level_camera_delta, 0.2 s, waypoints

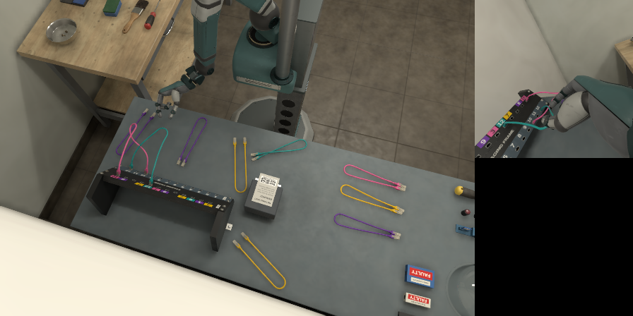R -325 1055 611, -19 36 -91, -98 2 21, 12, tips 15 28 124, 16 65 125, 6 44 75. Base. Camera 2090, -5 93 38, 100 5 0

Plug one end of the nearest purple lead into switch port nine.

R541470459500487500499t500501500i500500500m500500500
